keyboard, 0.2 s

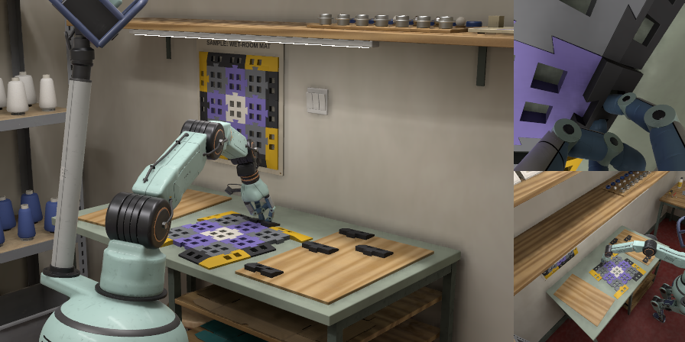R 18 723 2374, 25 94 21, 76 -33 57, 22, tips 0 29 103, 13 6 147, -14 6 147. Base. Camera 749, 0 23 97, 100 0 0

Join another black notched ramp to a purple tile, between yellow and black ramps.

> f5 x15
